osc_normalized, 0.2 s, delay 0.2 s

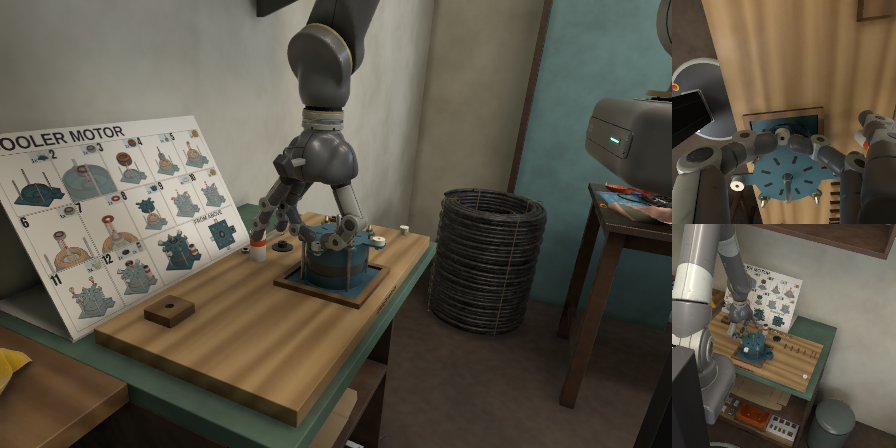R 521 35 119, 0 0 -100, 96 -27 0, 11, tips 0 -20 158, 30 101 173, 0 14 160, -30 101 173. Camera 305 635 379, 28 -90 -34, -95 -32 6

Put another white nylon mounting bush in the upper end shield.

[0.000, 0.000, 0.000, 0.000, 0.000, 0.000, 0.88, 0.000, -0.023, 0.005, 0.000, 0.000, 0.000, 0.000, 0.032, 0.011, 0.000, 0.000, 0.000]
